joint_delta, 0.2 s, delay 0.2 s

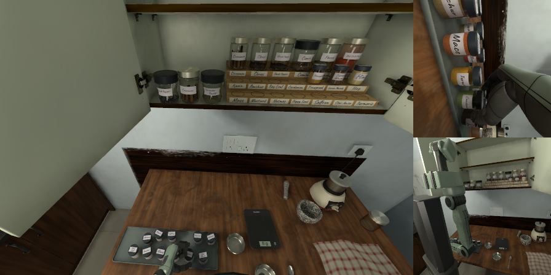R joints -91 -13 89 -65 -92 50, 291 219 68, 53 -57 -63, 81 55 17, 40, tips 19 15 149, 19 97 150, 8 52 89, -13 48 80. Torso joints 771. Base. Head 24 38. Camera 109 35 1004, 72 32 -62, 40 -92 0

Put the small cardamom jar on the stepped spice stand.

R501502488501506509501t500500500i500500500m500500500r500500499 B500500500
